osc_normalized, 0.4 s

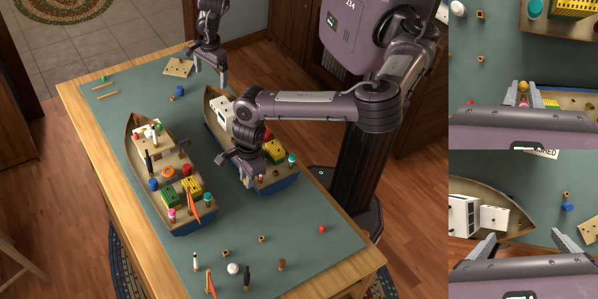R 467 -196 167, 0 0 -100, 40 -92 0, 110. L 517 223 125, 0 0 -100, 13 -99 0, 20. Base. Camera 853 929 1135, -24 -62 -75, -93 37 -1

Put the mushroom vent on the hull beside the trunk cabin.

[0.070, -0.534, -0.156, -0.002, -0.001, 0.243, -1.00, -0.089, -0.529, 0.195, 0.000, 0.000, 0.000, 0.77, 0.000, 0.000, 0.000]
